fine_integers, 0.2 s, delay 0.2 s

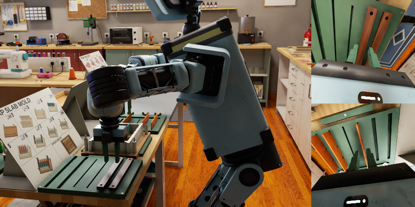R 449 -279 67, 0 0 -100, 100 0 0, 20. L 353 250 51, 0 0 -100, -100 -1 0, 30. Base. Camera -27 1306 555, 19 -95 -26, -98 -19 -2
44870,-27869,6728,22170,22222,33,1990,35296,24975,5099,-22267,22141,22,2997,0,0,0

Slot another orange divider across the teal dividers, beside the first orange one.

44821,-27797,4206,22153,22234,27,1990,35241,23296,4270,-22266,22143,22,2996,4,0,0
